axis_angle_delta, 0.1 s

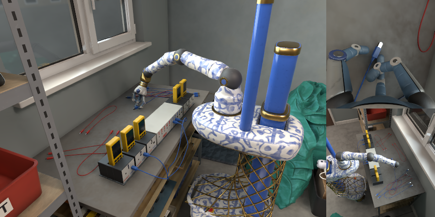R 702 -64 774, 19 47 -86, 97 -24 8, 25, tips 0 -37 140, -18 -10 95, -4 2 144. Base. Camera -155 1095 1501, 43 -77 -47, -88 -46 -4

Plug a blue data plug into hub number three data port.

gripper: 1.6; thumb: 0.0 1.5 0.4; index: 0.0 0.0 0.0; middle: 0.0 0.0 0.0
base: 0.0 0.0 0.0
